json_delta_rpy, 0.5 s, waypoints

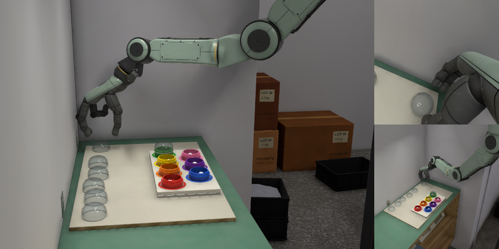R 653 -420 69, -1 1 -100, 91 -42 -1, 59, tips 19 17 149, 31 95 150, 8 96 149, -13 48 80. Base. Camera 906 919 464, -35 -90 -27, -93 36 1

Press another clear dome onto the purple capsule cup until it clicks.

{"arm": {"position": {"x": 3.4, "y": 3.1, "z": -15.9}, "rotation": {"roll": -0.4, "pitch": -0.3, "yaw": 0.0}, "thumb": {"thumb_x": 0.1, "thumb_y": -0.4, "thumb_z": 0.0}, "index": {"index_x": 0.2, "index_y": 0.3, "index_z": 0.0}, "middle": {"middle_x": 0.0, "middle_y": -0.1, "middle_z": 0.0}, "ring": {"ring_x": 0.0, "ring_y": 0.0, "ring_z": 0.1}}}
